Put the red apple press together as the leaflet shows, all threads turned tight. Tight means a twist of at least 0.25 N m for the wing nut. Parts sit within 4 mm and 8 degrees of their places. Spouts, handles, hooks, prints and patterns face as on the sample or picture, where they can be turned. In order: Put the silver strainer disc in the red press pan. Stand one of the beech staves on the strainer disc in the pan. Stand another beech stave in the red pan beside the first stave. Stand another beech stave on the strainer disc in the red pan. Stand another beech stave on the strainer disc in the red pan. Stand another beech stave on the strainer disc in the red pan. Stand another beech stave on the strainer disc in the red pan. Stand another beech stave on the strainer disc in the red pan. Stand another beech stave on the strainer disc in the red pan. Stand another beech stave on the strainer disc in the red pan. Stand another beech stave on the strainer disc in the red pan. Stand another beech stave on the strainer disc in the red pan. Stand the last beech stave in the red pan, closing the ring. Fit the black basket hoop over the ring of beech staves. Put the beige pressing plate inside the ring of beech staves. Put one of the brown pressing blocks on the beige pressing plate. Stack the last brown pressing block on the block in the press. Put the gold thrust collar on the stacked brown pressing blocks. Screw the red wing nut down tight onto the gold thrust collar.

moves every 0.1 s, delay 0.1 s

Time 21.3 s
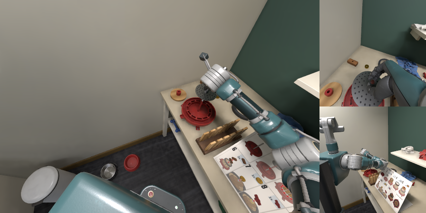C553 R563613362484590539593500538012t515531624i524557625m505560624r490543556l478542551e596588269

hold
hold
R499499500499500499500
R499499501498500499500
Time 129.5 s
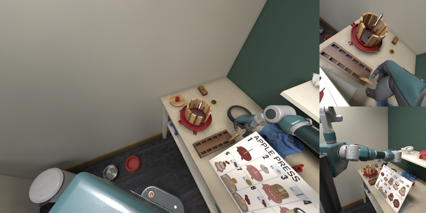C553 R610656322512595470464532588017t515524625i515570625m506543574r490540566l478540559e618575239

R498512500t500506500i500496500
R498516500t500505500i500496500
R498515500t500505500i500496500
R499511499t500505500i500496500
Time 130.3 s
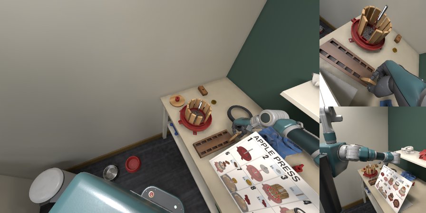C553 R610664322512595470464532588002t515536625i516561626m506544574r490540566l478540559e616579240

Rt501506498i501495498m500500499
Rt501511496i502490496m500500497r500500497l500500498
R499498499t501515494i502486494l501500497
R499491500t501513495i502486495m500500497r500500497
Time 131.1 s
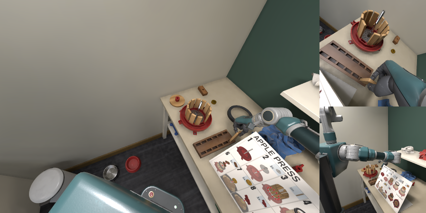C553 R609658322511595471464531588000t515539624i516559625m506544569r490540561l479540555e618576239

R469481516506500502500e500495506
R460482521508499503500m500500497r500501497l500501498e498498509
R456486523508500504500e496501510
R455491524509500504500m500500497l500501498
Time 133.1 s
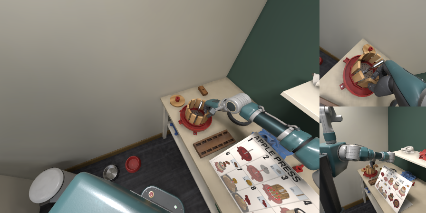C553 R569651346501600492465508593000t515539624i516559625m506545563r490543556l478542551e610582255

R499508499
R498510499
R498510500e498501502
R499509499
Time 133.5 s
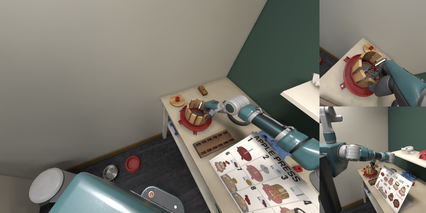C553 R569655347501600492465508593000t515539624i516559625m506545563r490543556l478542551e609583255

R499507500
hold
R498501499
hold
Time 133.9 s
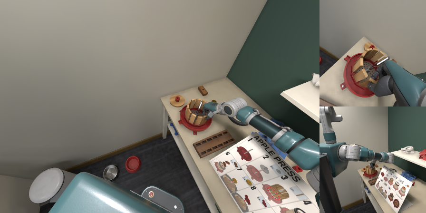C553 R569658347501600492465508593000t515539624i516559625m506545563r490543556l478542551e608584256

hold
R499500499t502510497i502490497
Rt501503499i501497499
R499499499t500499500i500501500
Rt500499500
R499498500t500498500i499502500
R499495500t500498500i500502500
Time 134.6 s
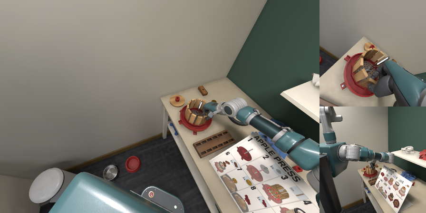C553 R569657347501600492465508593001t515537624i516561625m506545563r490543556l478542551e608583255

R499488500t500493500i499506500m500500502r500499501l500499501
R499483499t500488500i500510500r500499502l501498504
R505482501i499507500m500499507r500498506l500498503
R511485503m500497506r500499504l501498506
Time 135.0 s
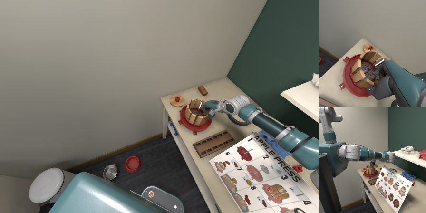C553 R569653347502600492465508593013t515529624i515568625m506545564r490542557l478541553e609582255

R516489505m500499508r500497504l500499503
R515494505r500499505l500500503
R510497503l500500502
Rm500500502
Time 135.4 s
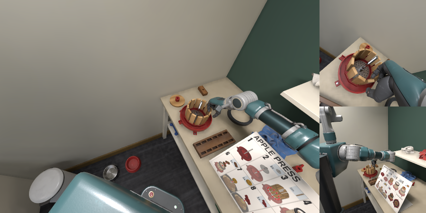C553 R576649349501600492465508593017t515524624i515570625m506543573r490540564l478540557e610580255

Rr500500502
Rm500500501r500500501l501500501
hold
Rt500496501i501505502m499500505
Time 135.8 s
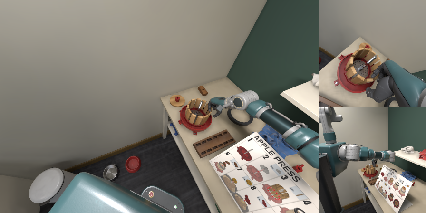C553 R576649349502600492465508593017t515524624i515570625m506543574r490540566l479539559e610579255

Rt500485502i500517502m499504521
Rt500473501i506528501m498525543
Rt500469498i506526498m498549544
Rt500477496i506520496m501557529
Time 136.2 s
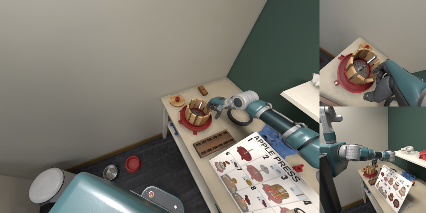C553 R576649349502600492465508593066t515500626i519597627m504564616r490540566l479539559e610579255

Ri504509497m502536509
Ri503507498m502521501
Rt500498500
hold
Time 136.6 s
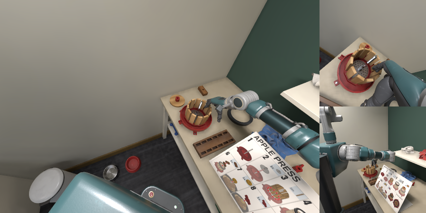C553 R576649349502600492465508593096t515488623i523604625m506605625r490540566l479539559e610580255

hold
hold
R498498499t500503501i500499500
R498492499t500511502i500494501m500494500
R499484499t500516502i500489501m500488500
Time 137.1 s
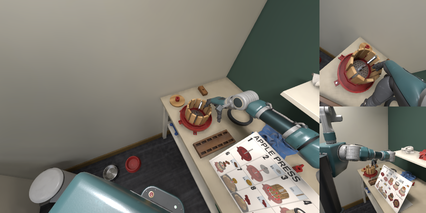C553 R576648349502600492465508593096t515491624i524603625m506605625r490540566l479539559e610579254

R499481500t500514501i500486501m500488500
R499482500t500510500i500488500m500488500
R499489499t500508499i500489500m500488500
Rt500511500i500489500m500488500
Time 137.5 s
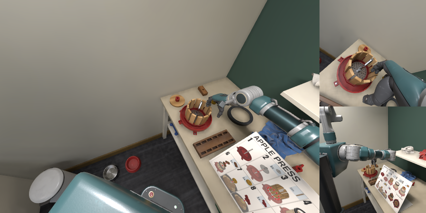C553 R576642349502600492465508593070t515505625i524589626m506591625r490540566l479539559e611577254

Rt500512500i500489500m500488500
Rt500501500i500500499m500499500
Rt501505499i500498499m500498499r500500499
Rt500501500i500496500m500496500r500501500
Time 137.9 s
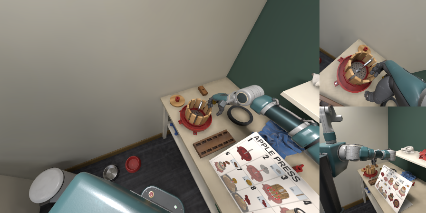C553 R576642349502600492465508593051t515514625i524580625m506581625r490540566l479539559e612577254

R497499500t500503500i500495500m500495500r500501500
Rt500502500i500496500m500495500r500500501
Rt500505500m500499500r500500499
Rt500501500m500499500r500499500
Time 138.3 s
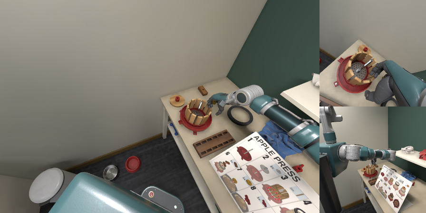C553 R576641349502600492465508593043t515518624i524575625m506576625r490540566l479539559e612577254

Rt500504499i500498500m500498499r500500499
Rt500499500i500500501m500499500r500500501
B502500500
Ri500501500 B509500500
B519500500
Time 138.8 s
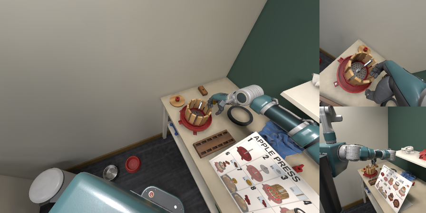C553 R576641349502600492465508593041t515519624i524575626m506575625r490540566l479539559e612577254

B529500500
B538500500
B544501500
B547501499
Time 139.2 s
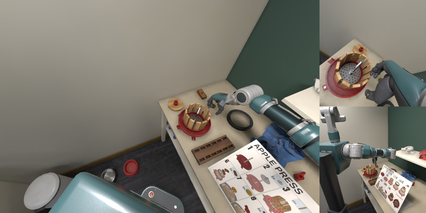C553 R576642350502600492465508593041t515519624i524575625m506575625r490540567l479539559e611577253

B548501499
B546500500
B543500500
B537500500
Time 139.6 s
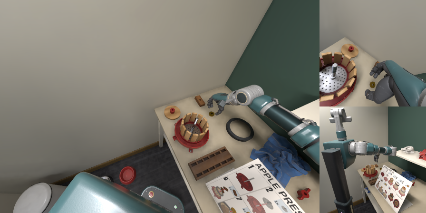C553 R576642349502600492465508593041t515519624i524575625m506575625r490540567l479539559e611576253

B530500499
B521500500
B511500500
R498499498
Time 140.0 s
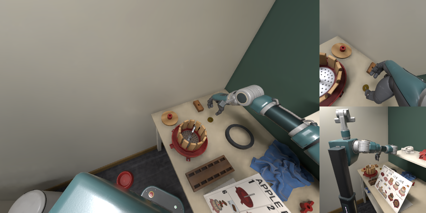C553 R576642348502600492465508593041t515519624i524575625m506575625r490540567l479539559e611576253

hold
hold
hold
hold
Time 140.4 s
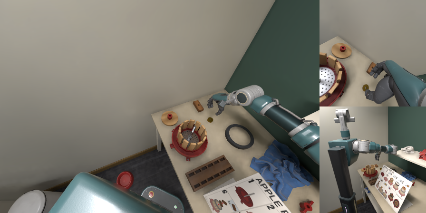C553 R576641349502600492465508593041t515519624i524575625m506575625r490540567l479539559e612577254

hold
hold
hold
R499499497
